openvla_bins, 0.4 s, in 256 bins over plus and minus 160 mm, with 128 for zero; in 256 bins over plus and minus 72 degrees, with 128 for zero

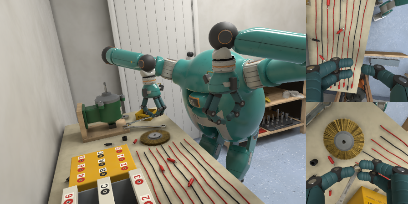R 4 65 981, 12 97 21, 77 4 -64, 6, tips 0 -13 129, 12 12 131, -12 7 131. L 205 56 636, 11 95 29, 92 -21 34, 14, tips 0 16 130, 12 -15 131, -12 -15 131. Base. Camera 1282, -12 -95 -29

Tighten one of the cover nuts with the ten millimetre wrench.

96 101 156 130 164 140 0 128 128 128 128 128 128 128 128 128 128 128 128 128 128 128 28 128 128 128 128 128 128 128 128 128 128 128 128
